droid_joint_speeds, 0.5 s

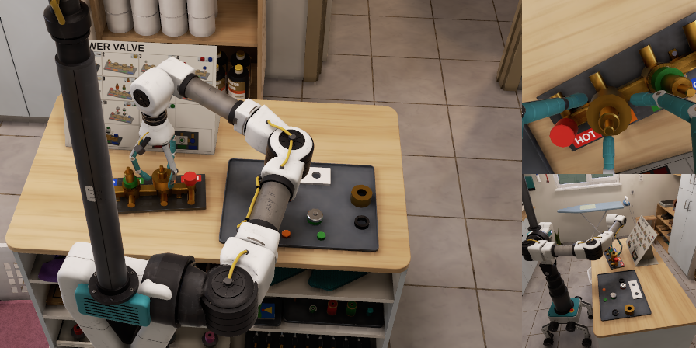R joints 96 11 -84 79 -90 96 -160, 528 99 76, 0 0 -100, 66 75 0, 61, tips 0 -37 200, 32 18 199, -32 18 199. Torso joints 302. Base. Camera -690 -415 1495, 66 14 -74, 21 -98 1

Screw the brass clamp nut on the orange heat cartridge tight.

[0.00, 0.00, 0.00, 0.00, 0.00, 0.00, 0.00, 0.79, 0.000, 0.031, -0.004, -0.032, -0.017, -0.005, 0.033, -0.017, -0.006, 0.000, 0.000, 0.000, 0.000]
